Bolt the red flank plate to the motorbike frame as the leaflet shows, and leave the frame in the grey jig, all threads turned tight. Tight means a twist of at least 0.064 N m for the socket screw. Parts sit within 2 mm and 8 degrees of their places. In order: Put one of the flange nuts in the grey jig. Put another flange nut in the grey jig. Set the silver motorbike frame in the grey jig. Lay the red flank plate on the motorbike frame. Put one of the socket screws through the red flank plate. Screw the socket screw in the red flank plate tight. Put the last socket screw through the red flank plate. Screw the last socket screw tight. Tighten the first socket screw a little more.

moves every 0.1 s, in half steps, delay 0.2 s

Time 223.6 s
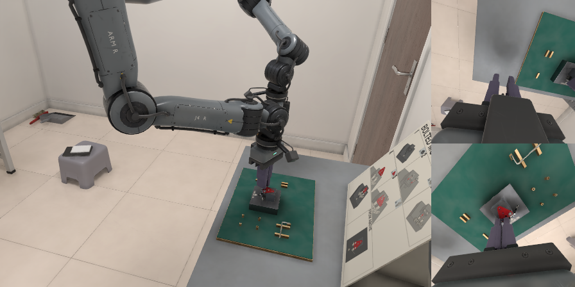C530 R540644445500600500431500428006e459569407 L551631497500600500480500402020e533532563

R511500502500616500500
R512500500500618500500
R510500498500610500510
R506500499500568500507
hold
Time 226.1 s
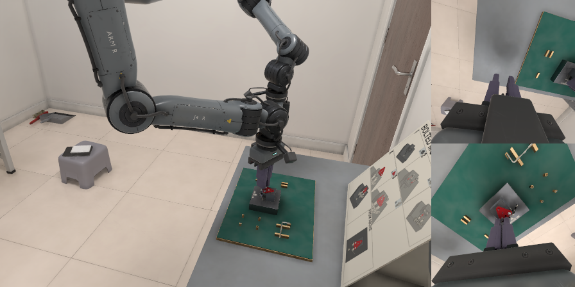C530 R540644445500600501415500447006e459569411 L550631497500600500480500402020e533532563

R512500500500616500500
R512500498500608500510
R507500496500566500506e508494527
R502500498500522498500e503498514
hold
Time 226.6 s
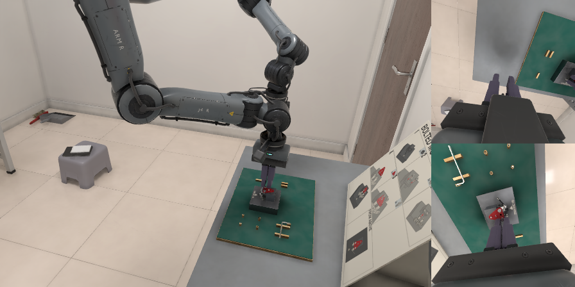C530 R542644445499600500409499541006e462568418 L550631497500600500480500402020e533532563

R498500500500490500500
R496500503500450500500
R493500504500406500500
R489500498500386500500
R487500499500382500500
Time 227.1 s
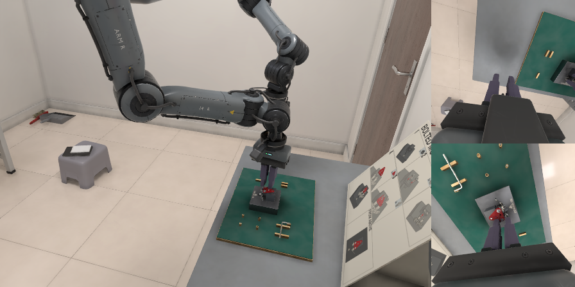C530 R543644446500600500406500535012e461568418 L551631497500600500480500402020e533532563

R489500498500382500500
R491500496500392500500
R495500495502434500500
hold
hold
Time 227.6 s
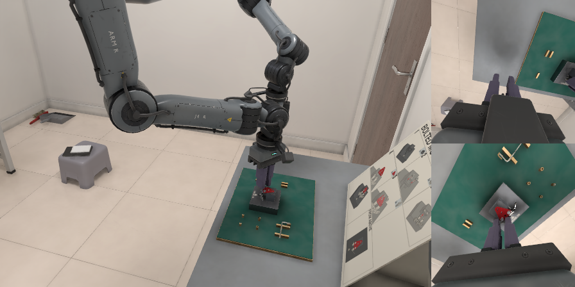C530 R540644445500600499426500433012e459569408 L551631497500600500480500402020e533532563

hold
R500492498
R499488496500500500500
R494492493
R492500491
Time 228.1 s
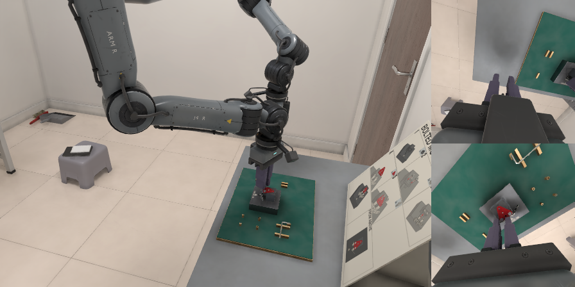C530 R539643445500600500432500426012e458569407 L551631497500600500480500402020e533532563

R494506493
R500508498
hold
hold
hold
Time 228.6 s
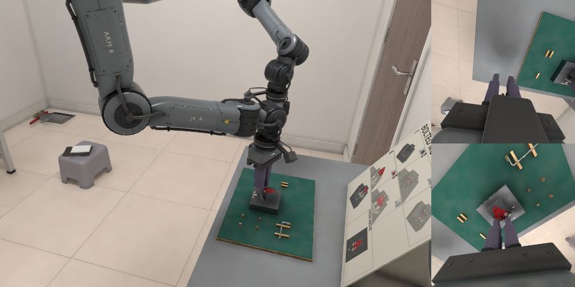C530 R538644443500600500432500426012e457569406 L550631497500600500480500402020e533532563

hold
R503498504
R506496509
R508500509
R505506505
hold
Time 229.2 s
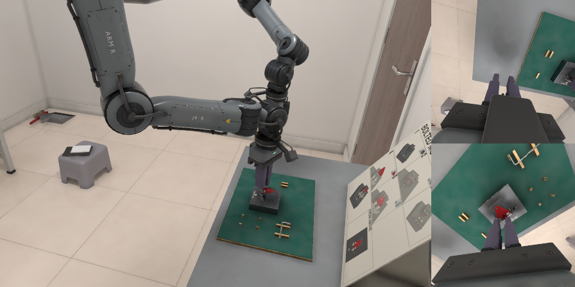C530 R539643444500600500432500426012e458569407 L551631497500600500480500402020e533532563

hold
R502500500
hold
R500500500500500500488
hold
hold
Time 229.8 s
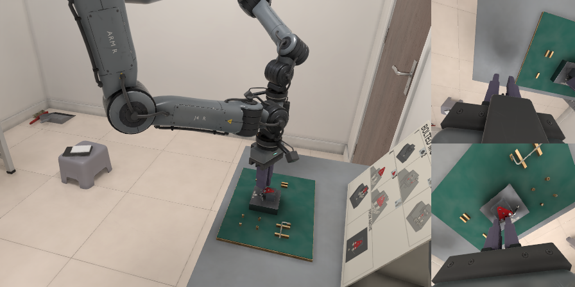C530 R540644445500600500432500426012e459569407 L551631497500600500480500402020e533532563

hold
hold
hold
R500500500500508500500
R505500503500550500500
R507500505500594500500
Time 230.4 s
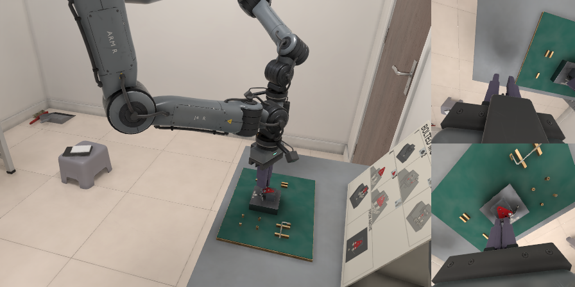C530 R539644445500600500431500428006e459569408 L551631497500600500480500402020e533532563

R511500504500612500500e505496536
R511500502500616500500
R512500500500618500500
R512500498500608500510
R508500498500566500507
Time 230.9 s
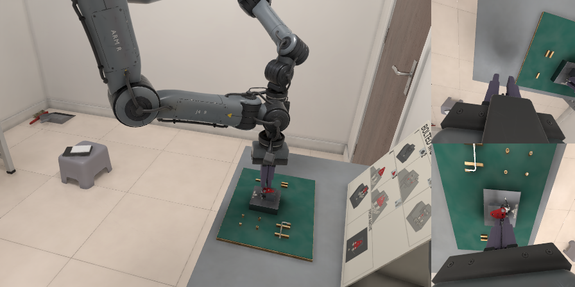C530 R542644445500600500401500511006e460568414 L551631497500600500480500402020e533532563

R504500499500522500500
hold
hold
hold
R498500500500490500500
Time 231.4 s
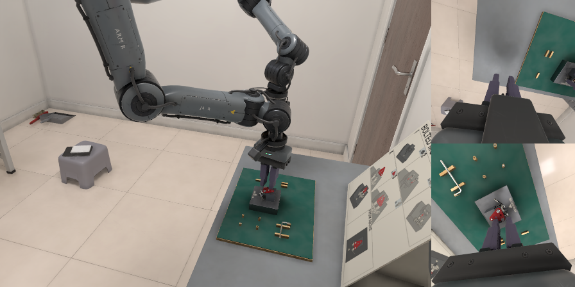C530 R543644445500600500413500550014e462567419 L551631497500600500480500402020e533532563

R495500503500450500500
R490500502500406500500
R487500499500388500500
R489500498500384500500
R491500498500382500500
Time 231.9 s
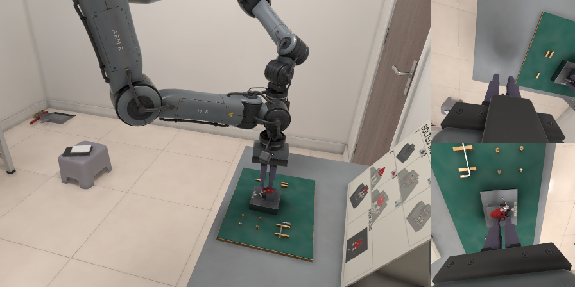C530 R542644445500600500400500503013e461568415 L551631497500600500480500402020e533532563

R493500495500392500487
R495500495502434500500
hold
hold
R498502502500508500500
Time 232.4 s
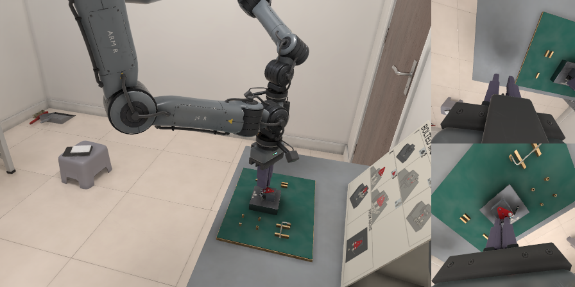C530 R540644444500600500433500426007e459569407 L551631497500600500480500402020e533532563

R503502504500550500500e498500521
R506500507500594502500
R507500507500614500500
R511500504500618500500
R513500501500618500500
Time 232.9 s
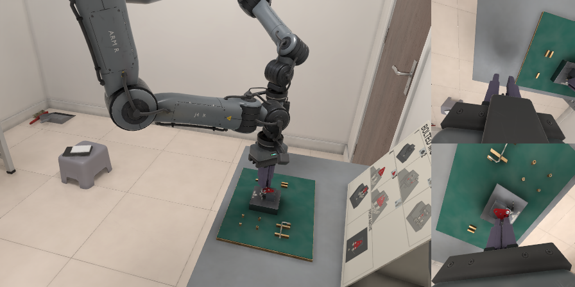C530 R541644445500600500406500466006e459569411 L551631497500600500480500402020e533532563

R512500500500610500510
R508500500500570500507
hold
R502500502500504498500
R500500500500494498500
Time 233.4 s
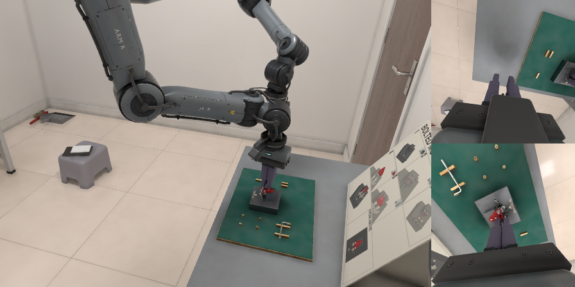C530 R543644445499600500413499549011e462567418 L550631497500600500480500402020e533532563

R496500501500452500500
R492500502500406500500
R490500500500386500500
R487500499500382500500
R491500496502384500500
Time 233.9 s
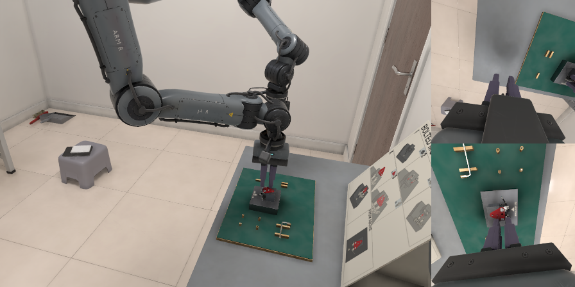C530 R542644446500600500400500503013e461568415 L551631497500600500480500402020e533532563

R491500494502392502487e494502481
R495500497500434500500e496502493
R498500500500478500500
hold
hold
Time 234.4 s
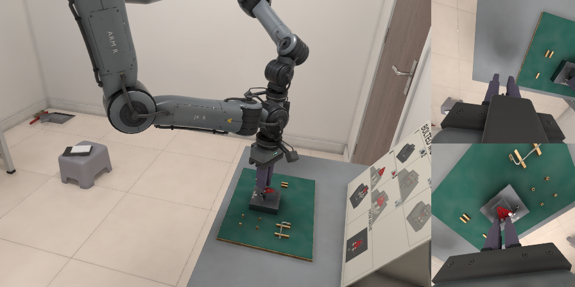C530 R540644445500600500433500426013e459569408 L550631497500600500480500402020e533532563

hold
R502500500500510500500
R505500503500550500500
R509500504500594500500
R511500504500614500500
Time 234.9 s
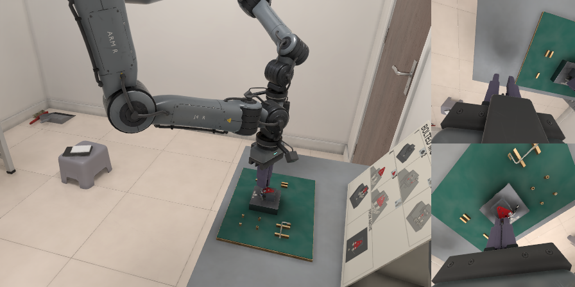C530 R540644445500600500427500432006e459569408 L550631497500600500480500402020e533532563

R511500502500618498500
R512500500500616498500
R512500498500608500510
R508500498500566500506e512492528
R502500500500522500500
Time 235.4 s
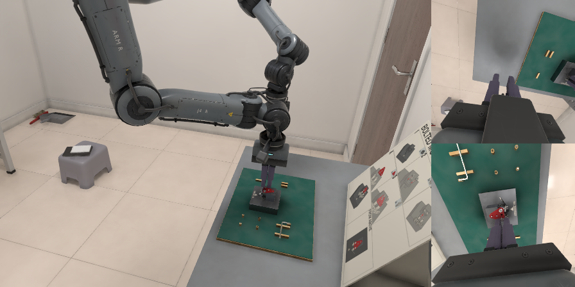C530 R542644445500600500405500531006e460568416 L550631497500600500480500402020e533532563

hold
R498502500500492500500
R496500501500450500500
R492500502500404500500
R489500498500386500500
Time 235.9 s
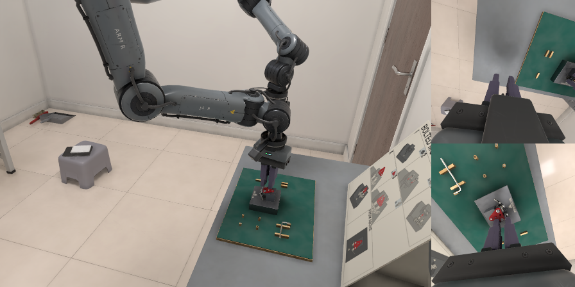C530 R543644445500600500410500543012e462567419 L551631497500600500480500402020e533532563

R487500499500384500500
R489500498500384500500
R491500496502392500500
R495500495502434500500
R498500498500478500500
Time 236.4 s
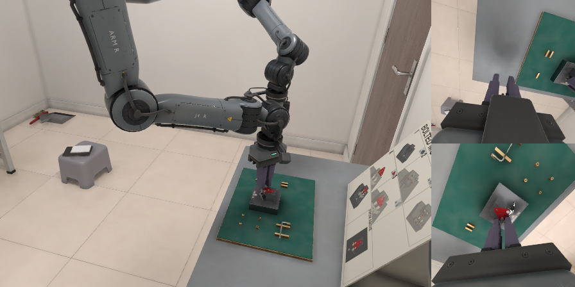C530 R540644445500600500425500433012e459569408 L550631497500600500480500402020e533532563

hold
hold
R500500500500500500488
hold
hold
hold
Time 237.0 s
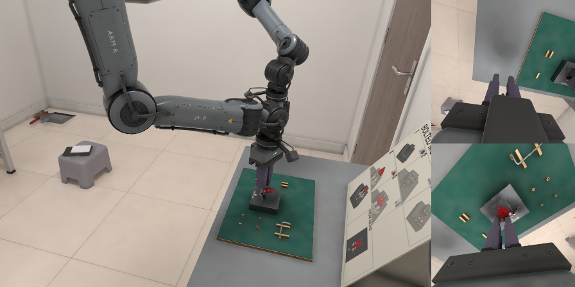C530 R539644445500600500433500426012e459569407 L551631497500600500480500402020e533532563

hold
hold
R500500500500510500500
R505500503500550500500
R509500504500594500500e500500531
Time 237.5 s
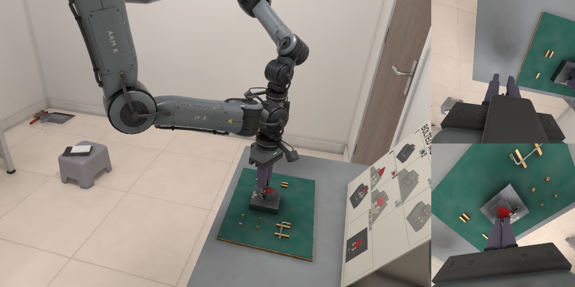C530 R539644445500600500432500427006e459569407 L551631497500600500480500402020e533532563

R511500504500614500500
R511500504500618500500
R512500500500616498500
R510500500500608498510
R508500500500568500507
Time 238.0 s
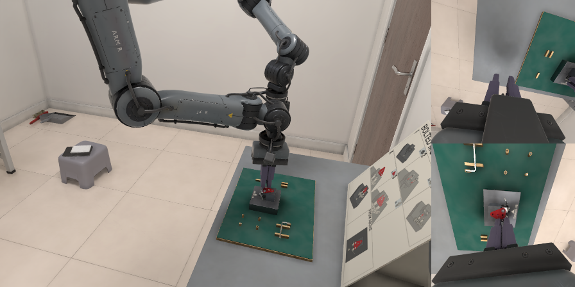C530 R542644445499600500401500510006e460568414 L551631497500600500480500402020e533532563

R504500501500524500500
hold
hold
hold
R498500498500492500500
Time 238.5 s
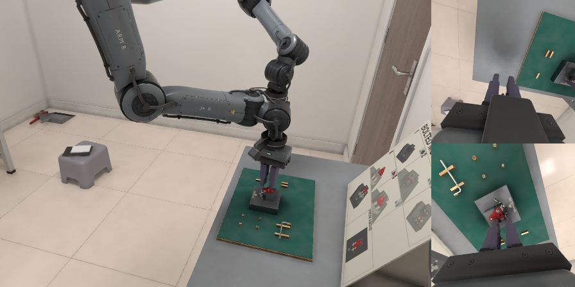C530 R543644445500600500413500550016e462568419 L551631497500600500480500402020e533532563

R496500501500450500500
R492500502500406500500
R490500500500386500500
R487502499502382500500
R489500496502384500500
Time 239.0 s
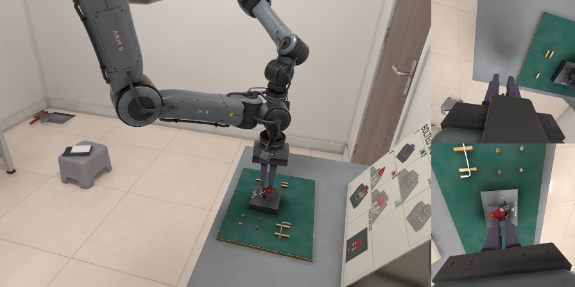C530 R542644446500600499400500504013e461568415 L551631497500600500480500402020e533532563

R491500494500394500487
R495500497500434500500
hold
R500500502502498502500
hold
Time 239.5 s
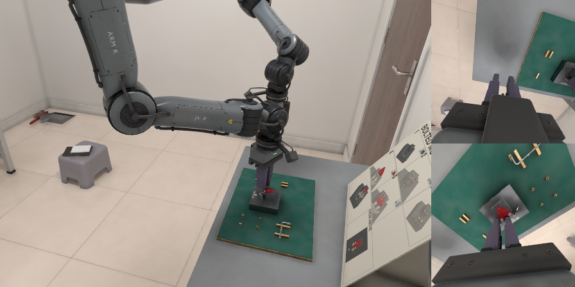C530 R539644445500600500432500426011e459569407 L551631497500600500480500402020e533532563

R500500500500500500500
R500500500500508500500
R505500503500550500500e497498517
R509500504500594500500
R511500504500614500500
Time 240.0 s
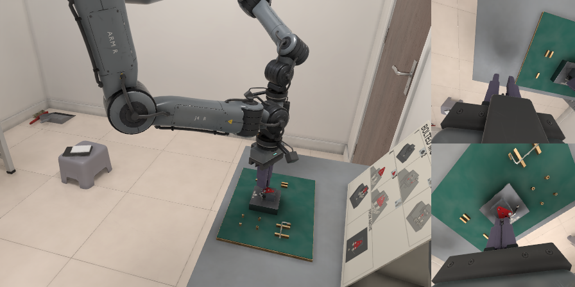C530 R540644445500600500427500431006e459569408 L550631497500600500480500402020e533532563

R511500504500618498500
R513500501498618498500e512494538
R512500500500610500510
R508500498500570500506
hold
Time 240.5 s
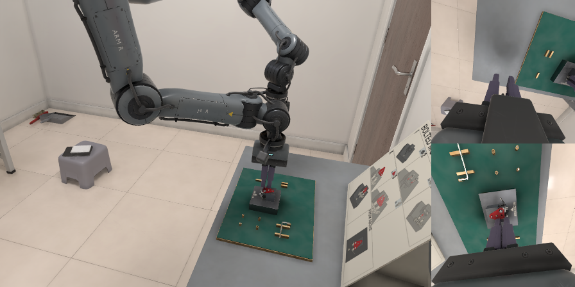C530 R542644445500600500405500531006e461568416 L550631497500600500480500402020e533532563

hold
R500500502500492500500
R496500503500450500500
R492500502500406500500
R487500499500388500500
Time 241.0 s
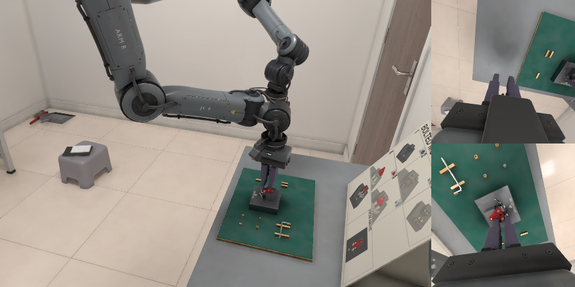C530 R543644446500600500406500534012e462568418 L551631498500600500480500402020e533532563

R487500499502384500500
R489500496502384500500
R491500494500392500488
R495500497500434500500
R500500500502478500500
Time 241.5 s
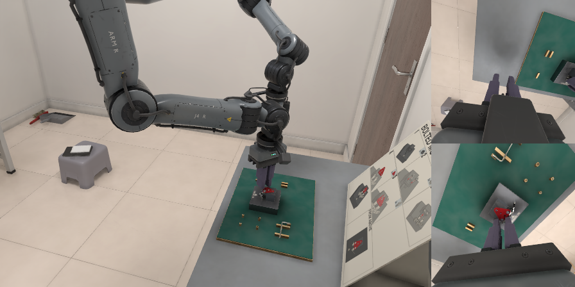C530 R540644445500600500419500441012e459569409 L550631497500600500480500402020e533532563

hold
hold
hold
R500500500500508500500
R505500503500550500500
